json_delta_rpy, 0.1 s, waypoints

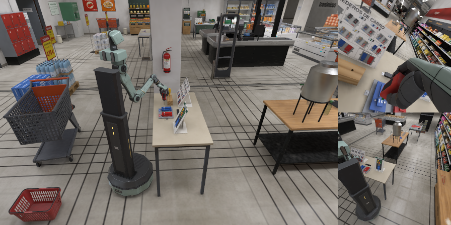R 547 -262 1078, 1 0 -100, 17 -99 0, 36, tips 19 27 149, 31 82 150, 8 82 150, -14 52 67. Base. Camera -1429 -1126 2133, 79 32 -52, 37 -93 0

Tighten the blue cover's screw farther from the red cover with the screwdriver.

{"arm": {"position": {"x": -0.7, "y": 0.2, "z": -8.6}, "rotation": {"roll": 0.3, "pitch": 0.6, "yaw": 0.0}, "grip": 0.18, "thumb": {"thumb_x": 3.2, "thumb_y": 31.0, "thumb_z": -8.9}, "index": {"index_x": -1.8, "index_y": -16.3, "index_z": -4.3}, "middle": {"middle_x": -0.6, "middle_y": -13.7, "middle_z": -5.0}, "ring": {"ring_x": 0.0, "ring_y": 0.1, "ring_z": 0.0}}, "base": {"forward": 0.1, "left": 0.0, "turn_left": 0.0}}
